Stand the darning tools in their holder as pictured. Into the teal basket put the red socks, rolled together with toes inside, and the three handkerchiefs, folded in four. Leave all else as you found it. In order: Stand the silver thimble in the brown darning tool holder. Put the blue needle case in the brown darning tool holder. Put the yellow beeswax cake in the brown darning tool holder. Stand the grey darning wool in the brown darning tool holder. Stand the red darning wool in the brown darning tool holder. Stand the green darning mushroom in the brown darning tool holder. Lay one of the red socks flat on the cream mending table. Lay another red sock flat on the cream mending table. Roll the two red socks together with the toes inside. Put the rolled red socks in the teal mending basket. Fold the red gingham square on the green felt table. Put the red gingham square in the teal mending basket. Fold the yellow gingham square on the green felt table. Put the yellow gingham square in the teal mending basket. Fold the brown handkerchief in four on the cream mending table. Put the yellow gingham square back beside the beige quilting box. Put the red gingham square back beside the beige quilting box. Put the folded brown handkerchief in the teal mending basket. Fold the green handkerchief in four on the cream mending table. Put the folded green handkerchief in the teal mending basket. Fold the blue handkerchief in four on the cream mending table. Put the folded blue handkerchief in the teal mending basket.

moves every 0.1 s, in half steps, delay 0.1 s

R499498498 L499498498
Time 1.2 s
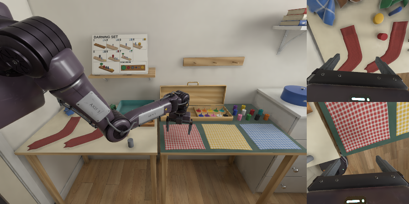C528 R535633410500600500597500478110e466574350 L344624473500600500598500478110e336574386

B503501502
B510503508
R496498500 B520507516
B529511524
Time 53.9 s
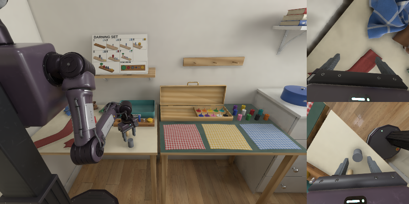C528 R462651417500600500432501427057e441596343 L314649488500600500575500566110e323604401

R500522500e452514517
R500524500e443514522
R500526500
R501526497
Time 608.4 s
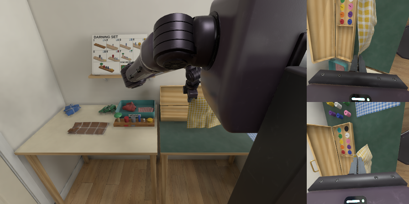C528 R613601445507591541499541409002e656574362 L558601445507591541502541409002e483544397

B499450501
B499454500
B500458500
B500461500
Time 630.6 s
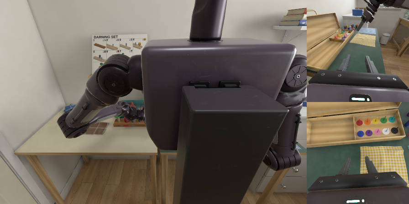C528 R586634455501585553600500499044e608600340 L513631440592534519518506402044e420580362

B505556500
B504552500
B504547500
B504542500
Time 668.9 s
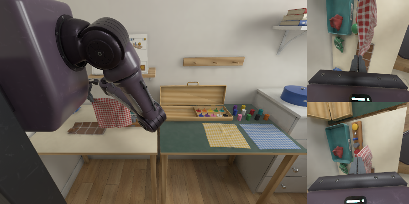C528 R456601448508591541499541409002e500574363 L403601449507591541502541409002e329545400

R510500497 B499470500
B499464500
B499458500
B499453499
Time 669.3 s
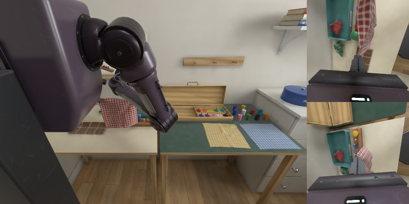C528 R469601448508591541499541409002e513575362 L416601448507591541502541409002e342545399

B499448499
B499445500
B499442500
B499438500
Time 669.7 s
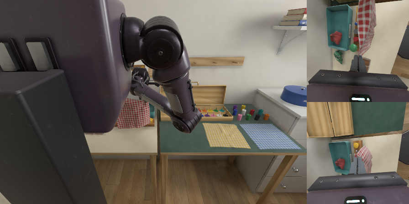C528 R491601447508591540499541409002e535574361 L439601448507591541502541409002e364545398

B499436500
B499436499
B499436499
B499437500
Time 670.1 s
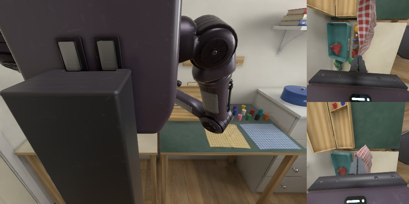C528 R519601446508591541499541409002e563574360 L467601447507591541501541409002e392545398

B499438500
B498441500
B498445500
B499448500
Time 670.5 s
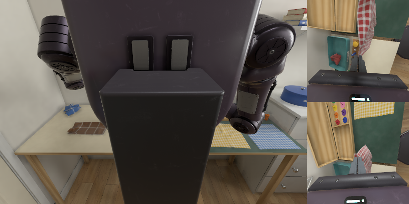C528 R547601445507591540499541409002e590574359 L494601446507591541501541409002e419545397

B499453499
B499459499
B500465500
B500471500
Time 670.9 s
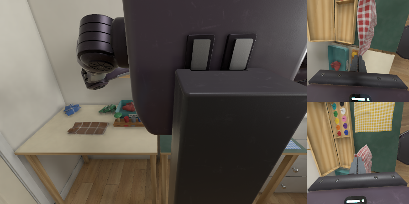C528 R568601444507591540499541409002e611574358 L516601445507591541501541409002e440545396

B499477500
B499484500
B500492500
hold
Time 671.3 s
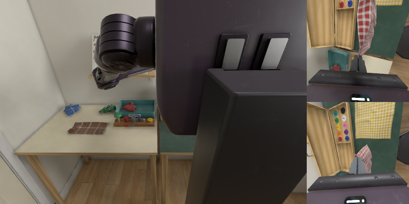C528 R579601443507591540499541409002e621574358 L526601444507591541501541409002e450545395

hold
hold
hold
hold
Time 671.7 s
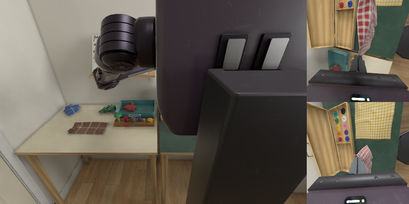C528 R578601444508591540499541409002e622574358 L526601444507591541501541409002e451545395

hold
hold
hold
hold
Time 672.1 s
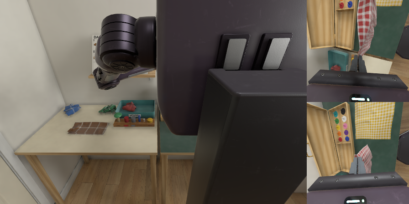C528 R579601443508591541499541409002e622574358 L526601444507591541501541409002e451545395

R498500492 L498500492
R498502485498500501500 L497500483498500501500e498492504
R498504473496500500500 L497500472496500500500e493480509
R498506462494500501500 L497500463495500499500e489474509
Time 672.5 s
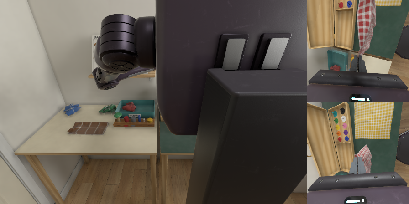C528 R578602442507591540499540408002e622574357 L526601443507591540501540408002e451544396

R496510454492498502500 L496504454493500500500e488470512
R494514446491498501500 L496504446491500501500e491468512
R493514441491498501500 L493504441489500502500e493470511
R494514439489498502500 L491506438489500502500e492472510
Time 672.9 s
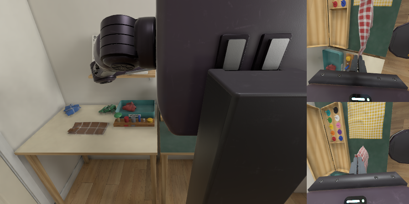C528 R577604433506593535499535406002e627573354 L525602434507593536501536407002e448538398

R493514437489498502500 L492506435488500500500e493472509
R494514439489498502500 L493504437490500499500e493468509
R493514441489500502500 L493504441491500501500e496472509
R494512446492500502500 L494504443491500501500e501476509
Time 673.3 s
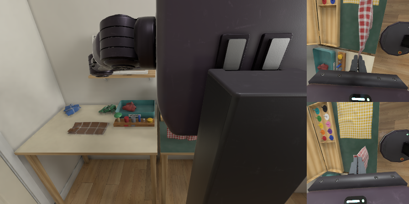C528 R576607420505596528501528404002e632572350 L523604420507596528502528404002e446531400

R496512454494498501500 L497504451491500501500e502476511
R496510458494498501500 L496504458491500501500e502476511
R499506470494500501500 L496502470e502480508
R498502480496500500500 L498500480497500499500e502486503
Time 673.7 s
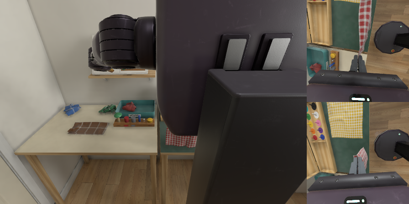C528 R575610409503597523501523403002e635571346 L522605410506597522502522403002e446526402

L499500491
R498500497
hold
hold
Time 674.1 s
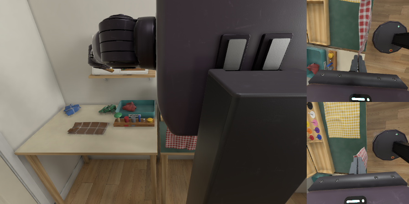C528 R575611407503598521501521402002e636570345 L522605407507598521502521402002e446524402

hold
hold
hold
hold
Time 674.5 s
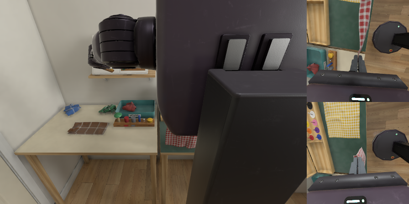C528 R575611407503598521501521402002e636570345 L522605408507597521502521402002e446524402

hold
hold
hold
hold
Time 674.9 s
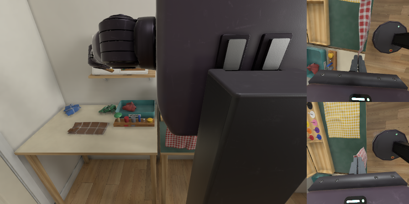C528 R575611407503598521501521402002e636570345 L522605408507597521502521402002e446524402

hold
hold
hold
hold
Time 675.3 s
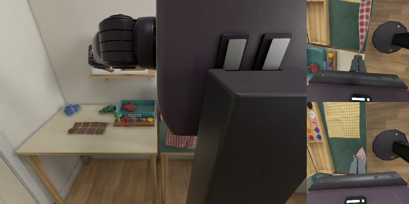C528 R575611407503598521501521402002e636570345 L522605408507597521502521402002e446524402

hold
hold
hold
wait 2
Re491508480
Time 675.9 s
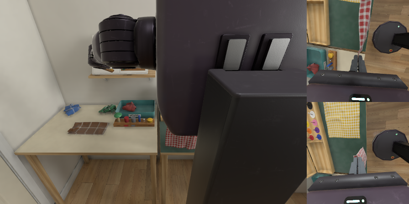C528 R575611407503598521501521402002e636570345 L522605408507597521502521402002e446524402

Re482512462
Re479512457
Re480512458
Re478512459
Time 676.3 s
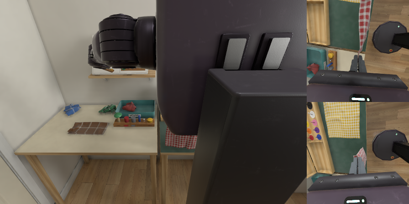C528 R575611407503598521501521402002e634572339 L522605408507597521502521402002e446524402

Re477510460
R500502500e474510464 L500502500
R501520506e468512470 L499518505e502494503
R500536516e461516481 L499534514498500501500e503492505
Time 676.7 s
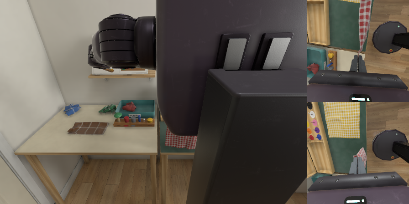C528 R575611407503598521501521402002e629574330 L522605408507597521502521402002e446524402

R500538528496500500500 L500540528496500500500e501500502
R500538539493500500500 L502538538493500500500e502508499
R499538549496500500500 L500538547493500500500e504508500
R500536556496500500500 L500538556495500499500
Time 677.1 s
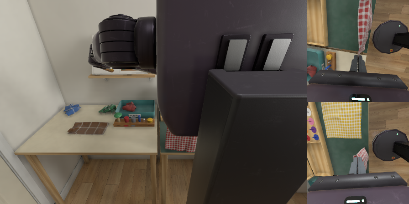C528 R575619413503598518501518402002e619578329 L522614413506598518502518402002e447524403

R501538557 L500538558
R502540559 L501540560e513524499
R501542560 L501542560
R501544560 L502544559
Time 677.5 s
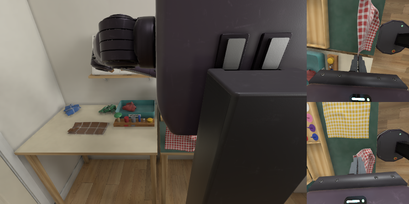C528 R575628427503599515501515401002e606581336 L522623427507599515502515401002e449528403

R502548559504500500500 L502548559504500500500
R502550559507500500500 L501552557
R502550550 L501554553505500501500
R501550541506500499500 L500556547507500500500
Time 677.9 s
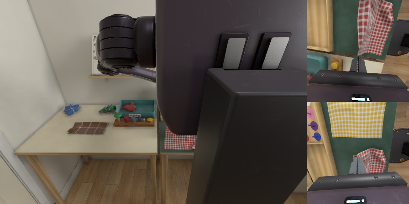C528 R575639440503599517501517401002e596581344 L522634441507598516502516401002e455532404

R502548536507500500500 L502556543506500499500
R503546533507500500500 L501556541506500499500
R502544531 L501556541
R503542528504500500500 L502554538504500500500
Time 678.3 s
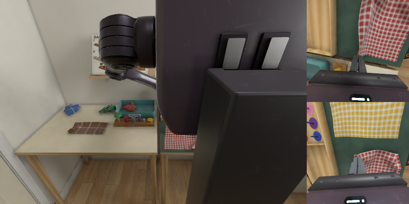C528 R575650449503598521501521402002e590580351 L522647451507598520502520402002e463538404

R501540525507500500500 L501550537507500500500e551524500
R501536521 L500546532e553524499
R501532518 L501540525e553526495
R502526515 L501534521e553524492
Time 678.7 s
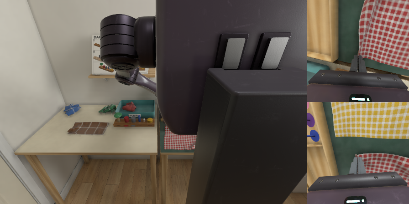C528 R575660455503597524501524403002e588578357 L522659460507597524501524403002e473544404

R500518512 L499524514e544518492
R500510504 L500512507e531512493
R500502500 Le519506496
L501498497
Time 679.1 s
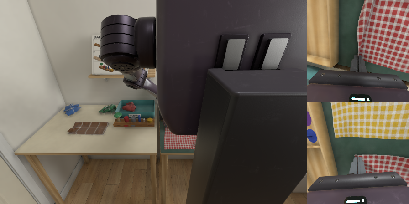C528 R575665458503597524501524403002e587577362 L522665464507597524501524403002e481548403

hold
hold
hold
hold
R502498503 L500498500
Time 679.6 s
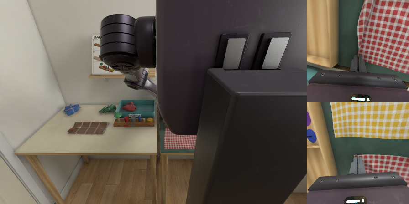C528 R575665458503597524501524403002e587577362 L523665464507597524502524403002e482548403

R503498512 L499498503
R503498517 L499498503
R504498514 L499498503
hold
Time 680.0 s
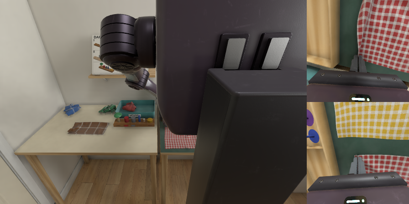C528 R576665461503597524501524403002e587576365 L522665465507597524502524403002e483548402

R500498500
hold
L500496496
hold
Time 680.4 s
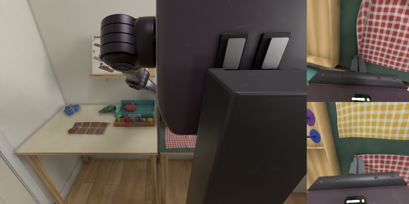C528 R576665462503597524501524403002e587575366 L522665465507597524502524403002e483548402

R501498497500500500520 L501496497500498500520
R502496499 L499496498
R502494499500500500540 L499494498500500500540
R500492500500500500539 L500492500502502499539
R500492500 L500492500
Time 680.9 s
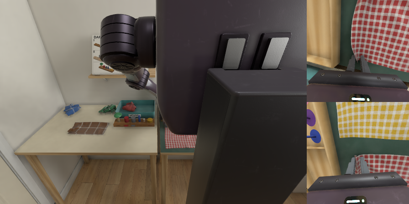C528 R576664462503597524501524403022e587575366 L522665465506597524502524403022e483548403

R499492503 L498494501
R501492502 L500492500
R500486500 L501484497
R501476497 L500474496
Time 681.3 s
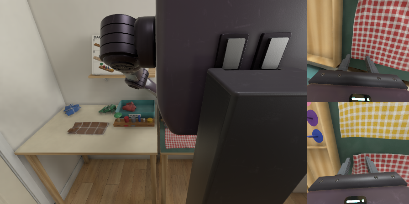C528 R576663463503597524501524403046e587575367 L523663466507597524502524403046e482547403

R500458493 L498456492
R499440487 L499438487
R499422479e518514468 L498422480
R500414472 L500414472e448450514
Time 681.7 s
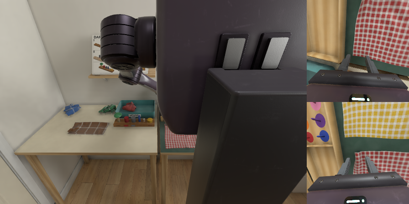C528 R576655462503597524501524403046e587577362 L523654465507597525502525403046e474542405

R503414461 L500414461e450454509
R501424455 L500424453498500501500
R501454467 L500454468
R501484486 L500484488
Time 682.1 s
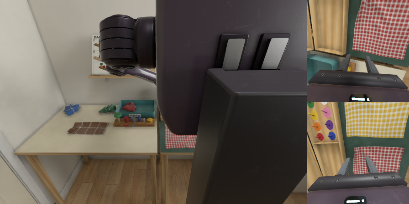C528 R576637455503597524501524403046e594580353 L522637458507597525502525403046e461533406

hold
hold
hold
L501498495
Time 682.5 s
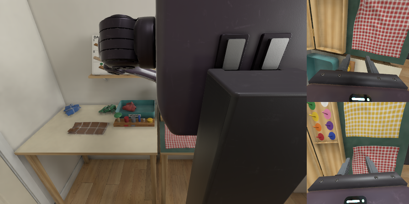C528 R576635453503597524501524403046e594580352 L522635457507597524502524403046e460532406

R502518499497502499476
R504554502490504499500
R506580506488504500460
R504586507494502501460
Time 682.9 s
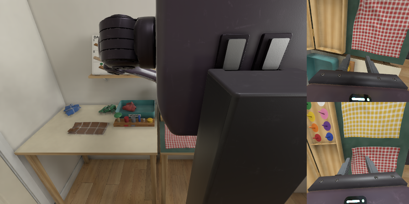C528 R576640453504598520500520402046e593580355 L522635456507597524502524403046e460532406

R502580508498500501460
R502574508500500500466
R502560508
R503544512
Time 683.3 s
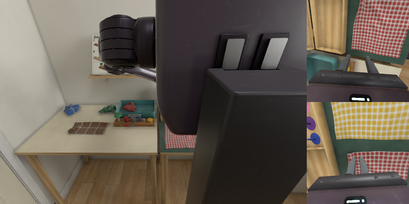C528 R577659456504599517499517401005e588577361 L522635456507597524502524403046e460532406

R501526521
R502512527
R502502531
R501498537
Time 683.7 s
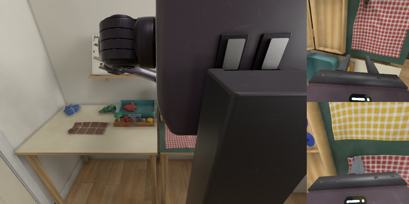C528 R577666460504598517499517401000e586574370 L522635456507597524502524403046e460532406

R502498538
R502498538
R501494534
R501492525
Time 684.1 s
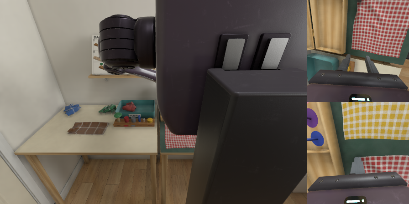C528 R577667469504598517499517401000e586566383 L522635456507597524502524403046e460532406

R501484513
R500468500e507526473
R498458489e507548449
R500454484e505536458
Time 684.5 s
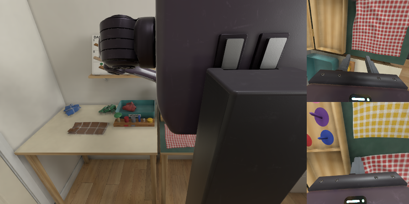C528 R577664475504598517499517401000e586562387 L522635457507597524502524403046e460532406

R498442478e505532453
R496432470
R492424458
R492420442
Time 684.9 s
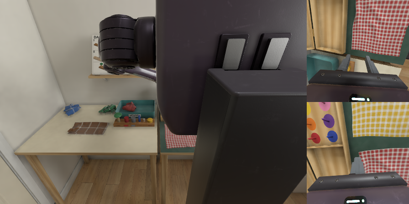C528 R576651470503598517499518402000e588571374 L522635456507597524502524403046e460532406

R490432443
R494464466
hold
hold
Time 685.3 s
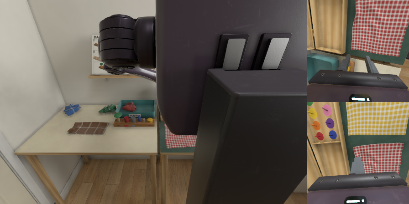C528 R574638461503598518499518402000e591577363 L522635456507597524502524403046e460532406

R500500500500500500500
Le503510498
Le496532486
Le493548476
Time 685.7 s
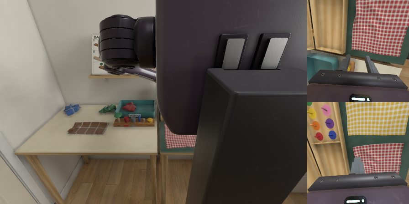C528 R574638461504598517499517402000e591577363 L522635457507597524502524403046e460533406

Le497554472
Le501552469
Le505552469
Le508550470
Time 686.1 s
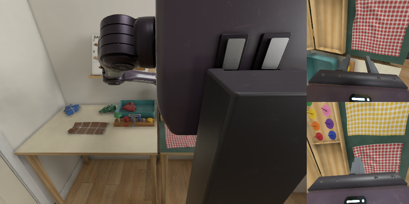C528 R574638461504598517499517402000e591577363 L522635456507597524502524403046e458543400

Le509548469
Le516548468
Le517546467
Le521544464
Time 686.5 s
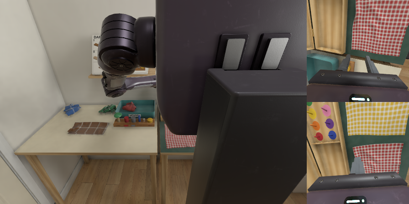C528 R574638461504598517499517402000e591577363 L522635456507597524502524403046e459554392

L503498498e524542465
Le526540466
Le528538465
Le531536463
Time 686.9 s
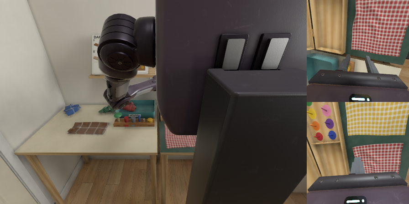C528 R574638461504598517499517402000e591577363 L522635456507597524502524403046e463564384

Le531532463
Le531528463
L499498498e526520473
Le512510488
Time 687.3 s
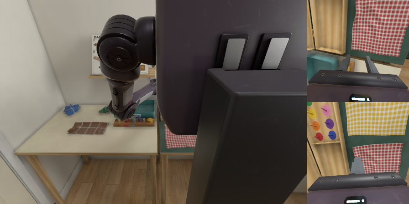C528 R574638461504598517499517402000e591577363 L522635456507597524502524403046e470571375

hold
hold
R504498486502494499500 L498500497501506502500
R505498474501488497514 L496500493499514503500
